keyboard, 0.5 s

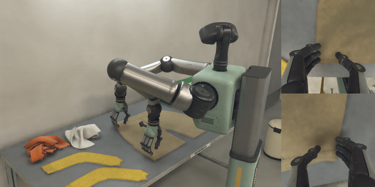R -115 781 1618, 0 100 0, -87 0 -50, 40, tips 0 -30 145, 23 28 147, 0 28 147, -23 28 147. L 77 777 1298, 0 100 2, 74 -1 68, 39, tips 0 29 145, 23 -28 146, 0 -28 146, -23 -28 146. Base. Camera 814, 1 34 94, 100 -2 0

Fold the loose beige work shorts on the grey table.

R> f7 x1 L> f5
